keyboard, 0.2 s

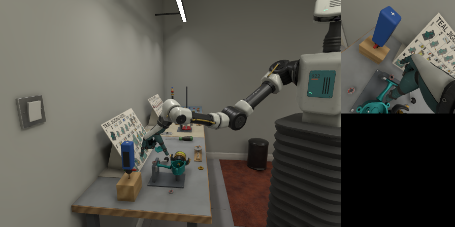R -82 365 833, 10 99 -2, -98 11 14, 71, tips 16 -11 123, 15 106 124, 6 43 74, -10 40 66, -21 39 59. Base. Camera 1300, 0 21 98, 100 2 0

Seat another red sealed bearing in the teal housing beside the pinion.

> thumb -1 1 0
